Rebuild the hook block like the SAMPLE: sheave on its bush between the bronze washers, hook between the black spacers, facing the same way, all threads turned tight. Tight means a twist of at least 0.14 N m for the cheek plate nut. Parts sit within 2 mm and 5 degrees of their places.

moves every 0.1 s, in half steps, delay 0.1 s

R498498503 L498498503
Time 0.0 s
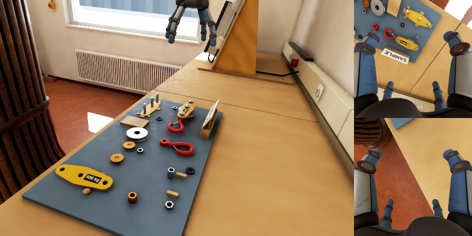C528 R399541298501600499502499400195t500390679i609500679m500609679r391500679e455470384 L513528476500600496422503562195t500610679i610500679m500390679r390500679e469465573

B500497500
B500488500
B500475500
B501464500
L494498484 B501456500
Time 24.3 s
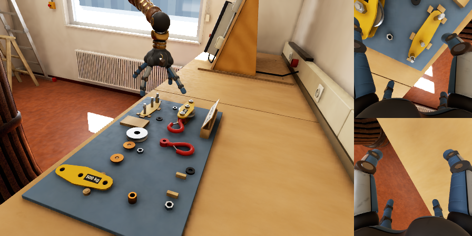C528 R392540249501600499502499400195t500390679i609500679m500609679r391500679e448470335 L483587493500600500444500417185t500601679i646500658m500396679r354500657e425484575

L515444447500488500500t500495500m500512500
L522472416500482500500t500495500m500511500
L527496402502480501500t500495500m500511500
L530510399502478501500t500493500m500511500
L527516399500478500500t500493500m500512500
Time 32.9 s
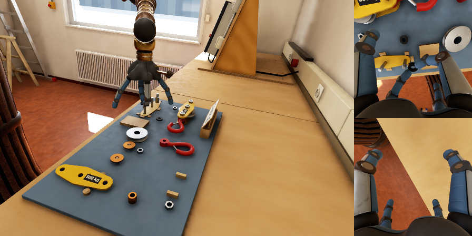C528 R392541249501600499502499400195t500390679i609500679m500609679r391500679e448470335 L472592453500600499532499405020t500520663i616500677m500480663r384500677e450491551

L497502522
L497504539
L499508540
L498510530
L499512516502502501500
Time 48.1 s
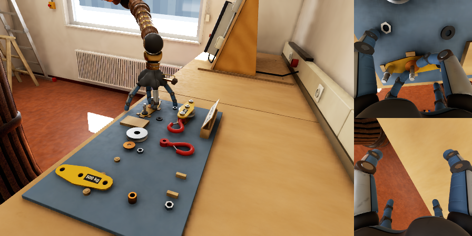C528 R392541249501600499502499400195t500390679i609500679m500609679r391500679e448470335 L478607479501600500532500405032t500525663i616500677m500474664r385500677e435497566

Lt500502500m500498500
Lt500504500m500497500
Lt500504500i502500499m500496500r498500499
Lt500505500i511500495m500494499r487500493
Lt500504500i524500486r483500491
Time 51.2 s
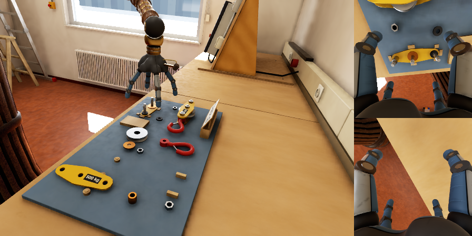C528 R392540249501600499502499400195t500390679i609500679m500609679r391500679e448470335 L478592479500600500533500405195t500611679i610500679m500390679r389500679e434486568

L498490496t500492500i494500500m500505500r506500500
L498474489t500487500i488500500m500511500r512500500
L497472466t500488500i488500500m500512500r511500500
L497486432t500491500i489500500m500511500r511500500
Re502502504 L501500405t500494500i489500500m500511500r511500500e564524433
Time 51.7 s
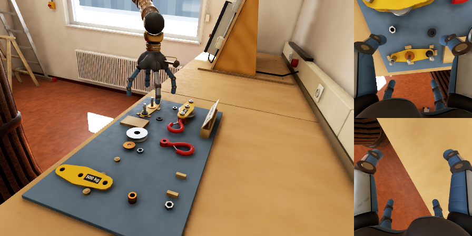C528 R392540249501600499502499400195t500390679i609500679m500609679r391500679e448470335 L478588474500600500533500405176t500598679i598500679m500402679r401500679e436484566

L501504394t500495500i488500500m500511500r511500500
L498506391t500495500i489500500m500511500r511500500
L498504391t500494500i488500500m500511500r511500500
L498502391t500493500i488500500m500511500r511500500
L497502393t500492500i488500500m500511500r511500500
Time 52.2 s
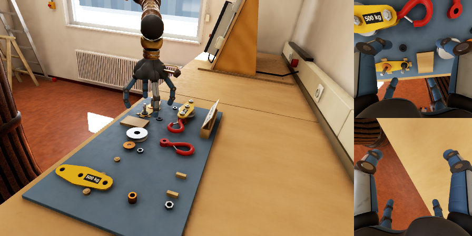C528 R392541249501600499502499400195t500390679i609500679m500609679r391500679e448470335 L479589444500600500533500405151t500589679i581500679m500418679r417500679e454490544

L497504393t500491500i488500500m500511500r511500500
L499504394t500491500i488500500m500512500r511500500
L500504392t500491500i488500500m500512500r512500500
L500504392t500491500i488500500m500512500r512500500
L499504394t500491500i488500500m500512500r512500500e523522397
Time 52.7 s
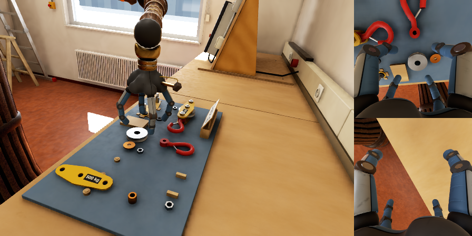C528 R392541249501600499502499400195t500390679i609500679m500609679r391500679e448470335 L479591414499600501533501405121t500575679i564500679m500434679r434500679e467494517

L499504394t500489500i488500500m500512500r512500500e517524399
L499504394t500488500i488500500m500513500r513500500
L500502395t500488500i488500500m500513500r513500500
L499502394t500488500i488500500m500513500r513500500
L499504394t500488500i487500500m500513500r513500500
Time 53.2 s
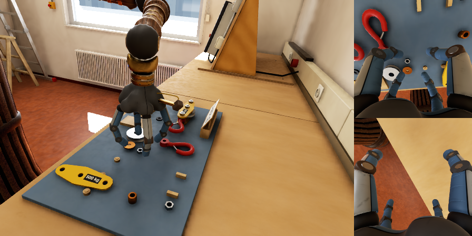C528 R392541248501600499502499400195t500390679i609500679m500609679r391500679e448470335 L479592383499600501533501405086t500558679i547500679m500452679r452500679e471498488

L500504395t500488500i487500500m500513500r513500500
L500502395t500488500i487500500m500513500r513500500
L500502400t500488500i488500500m500513500r513500500
L500502410t500488500i494500499m500507499r507500499
L499500428t500488500i495500499m500505499r506500499
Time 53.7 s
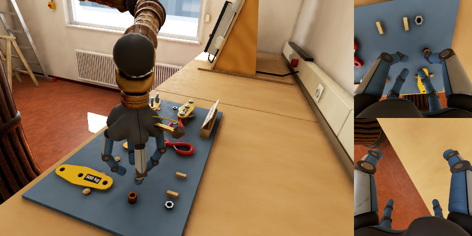C528 R392541248501600499502499400195t500390679i609500679m500609679r391500679e448470336 L479594354499600501533501405049t500540679i529500680m500471680r470500680e468501458

L500500451t500488499
L501500474t500498499i494500498m500506498r506500498
L500498493t500498500i499500500m500501500r501500500
Lr501500500
Lt500495499i497500499m500503499r503500499
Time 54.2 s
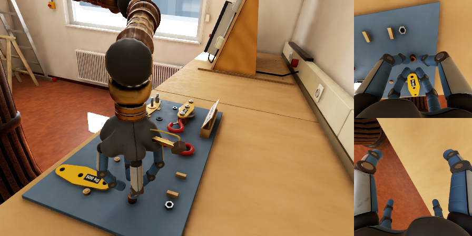C528 R392541248501600499502499400195t500390679i609500679m500609679r391500679e448470336 L479594344500600500533500405034t500530679i524500678m500476678r476500678e464501445

Lt500498500i502500501m500499501r499500501
Li499500500m500501500r501500500
Lt500499501i503500501m500497501r497500501
hold
hold
hold
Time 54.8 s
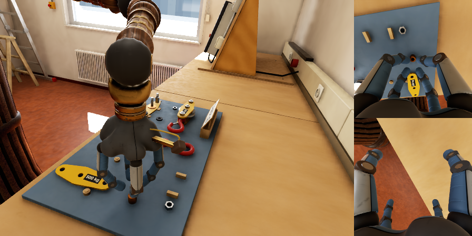C528 R392541248501600499502499400195t500390679i609500679m500609679r391500679e448470336 L479594344500600500533500405032t500526679i525500679m500474679r475500679e464501445

L497514505500502500500
L495532507
L497538505
L499534504500500497500
L498526503
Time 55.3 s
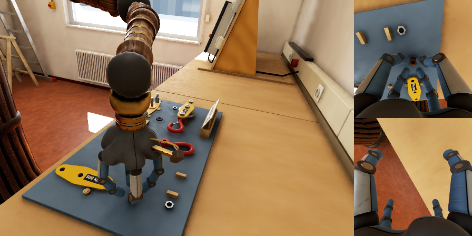C528 R392541248501600499502499400195t500390679i609500679m500609679r391500679e448470336 L479601344500600500532500405032t500526679i526500679m500474679r474500679e463505445

L496518502
hold
L498500503
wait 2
Lt500495500i495500500m500505500r505500500
hold
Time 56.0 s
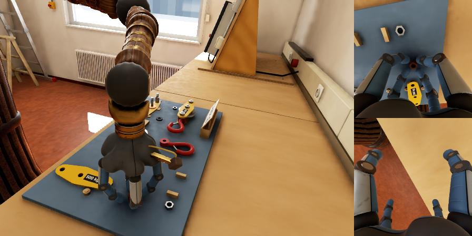C528 R392541248501600499502499400195t500390679i609500679m500609679r391500679e448470336 L479605344501600500532500405032t500526679i526500679m500474679r474500679e462507444

Lt500494500i495500500m500505500r505500500
Lt500494500i495500500m500506500r506500500
Lt500494500i495500500m500506500r506500500
Lt500494500i495500500m500506500r506500500
Lt500498499i498500499m500503499r502500499
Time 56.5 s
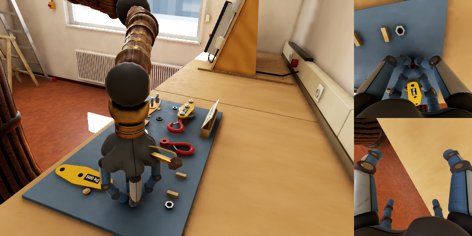C528 R392541248501600499502499400195t500390679i609500679m500609679r391500679e448470336 L479605344501600500532500405018t500518680i520500679m500480680r481500680e462507444

Lt500494496i493500496m500508495r508500495
Lt500490494i487500492m500514491r513500492
Lt500488493i484500491m500517490r516500491
Li485500492
Li486500492
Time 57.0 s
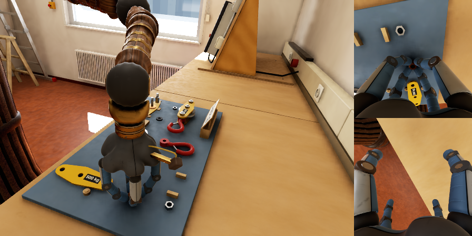C528 R392541248501600499502499400195t500390679i609500679m500609679r391500679e448470336 L479605344501600500532500405016t500517679i518500679m500481679r482500679e462507444

hold
hold
L498478503
L499456504
L498436513
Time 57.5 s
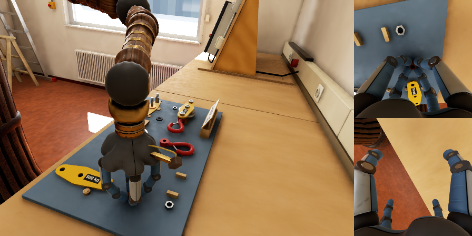C528 R392541248501600499502499400195t500390679i609500679m500609679r391500679e448470336 L479603344501600500532500405016t500517679i518500678m500481679r482499679e463506445

L495428528
L497446564
L497476595e525492586
L495492611500500503500e522504601
L494496613
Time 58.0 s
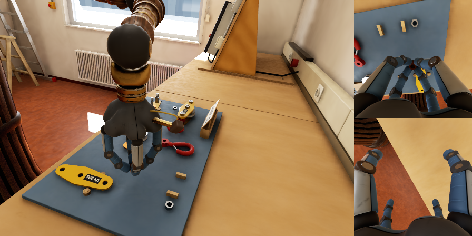C528 R392541248501600500502500400195t500390679i609500679m500609679r391500679e448470336 L479589357502600500532499405016t500517679i518500678m500481679r482499679e468498460

L494498613
L495500611
L495498611
L495498611
L494498613
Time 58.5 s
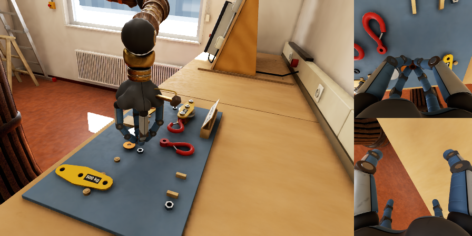C528 R392541248501600500502500400195t500390679i609500679m500609679r391500679e448470335 L478589387501600499532499405016t500517679i518500678m500481679r482500679e471496490

L494498613
L495498611
L495498611e474496596
L495498611e467500599
L494498610
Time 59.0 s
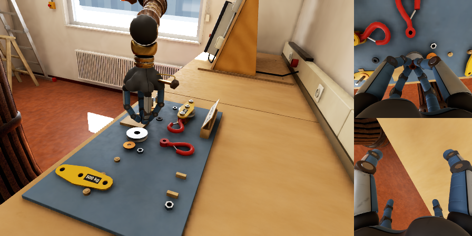C528 R392541249501600500502500400195t500390679i609500679m500609679r391500679e448470335 L477588417501600499532499405016t500517679i518500678m500481679r482499679e466493519

L494498610
L494496610
L495496609
L495498609
L495498609
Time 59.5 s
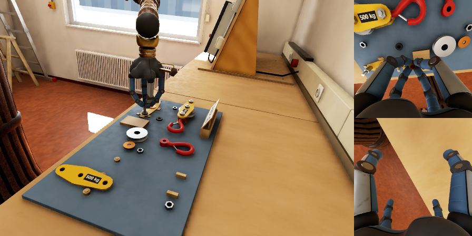C528 R392541249501600500502500400195t500390679i609500679m500609679r391500679e448470335 L476588448501600499532499405016t500517679i518500678m500481679r482500679e453489546

L496496607
L496496600
L495498587502500501500
L494498564e460500536
L497498542e475500522
